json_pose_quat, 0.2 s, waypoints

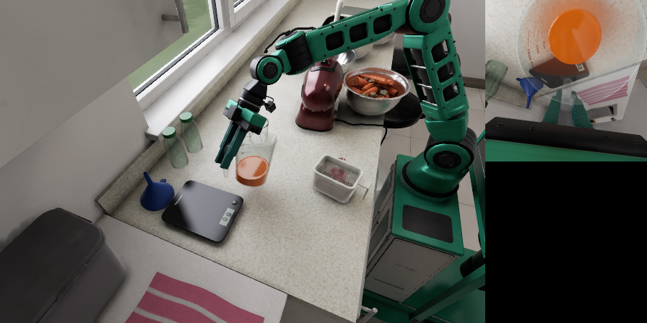R 878 340 1071, 25 62 -74, -82 54 17, 22. Camera 585 756 1603, 33 -60 -73, -91 -41 -7
{"arm": {"position": [0.878, 0.340, 1.071], "rotation": [0.267, -0.418, 0.835, 0.238], "gripper": 0.022}}

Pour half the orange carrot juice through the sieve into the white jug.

{"arm": {"position": [0.847, 0.342, 1.079], "rotation": [0.267, -0.476, 0.790, 0.278], "gripper": 0.000}}
